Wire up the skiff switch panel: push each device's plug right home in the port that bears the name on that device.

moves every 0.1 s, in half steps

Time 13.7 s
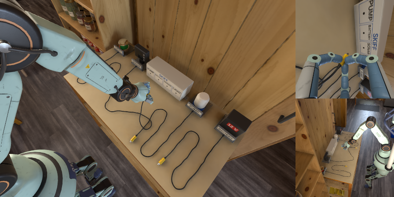C558 R502662358545578544588454492009t500485633i508504631m488507633e444536304

R549516519543540509500
R550518523537534507500
R546520526528524504500
R539520525517514501500
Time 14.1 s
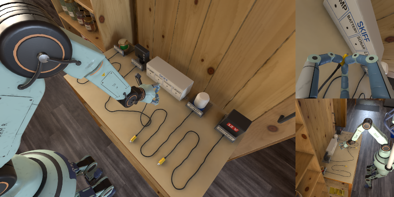C558 R513666363553567551584465458009t500485633i508504631m488507633e451545308

R526516519509506499500
R513508510t500509493i500500501m508489491
R505502504t500508494i501500501m507491493
hold
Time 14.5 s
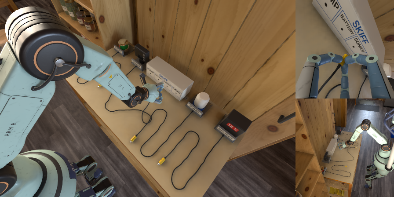C558 R517668366555565552583467455009t500485633i508504631m488507633e453548309

Rm507491492
hold
R502500499
R508500505
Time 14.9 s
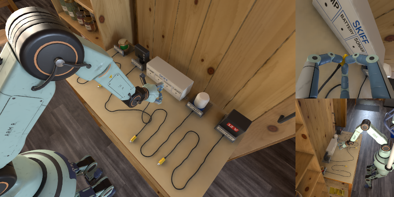C558 R517668366555565552583467455010t500485633i509505632m488507633e453548309

R513502510498500501500
R517502513
R517500513
R517500513498502501500
